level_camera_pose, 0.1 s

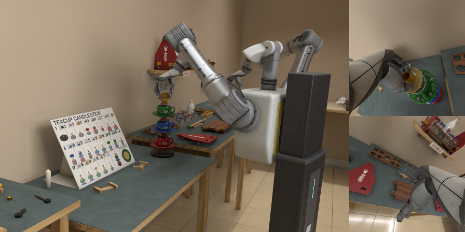R 365 239 2115, 0 100 0, -76 0 65, 104, tips 9 -10 133, 25 112 135, 7 113 135, -11 113 131. L -39 240 1861, 2 100 2, 100 -2 8, 33, tips 15 -26 134, 25 -75 135, 6 -75 135, -11 -44 71. Base. Camera 570, 1 19 98, 100 -5 0
R591560779500600500424500565104t500500500i500500500m500500500r500500500 L490560715502600502600498508033t500500500i500500500m500500500r500500500 B500500500

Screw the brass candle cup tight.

L490560715500600501585500553033m500501500r500500499
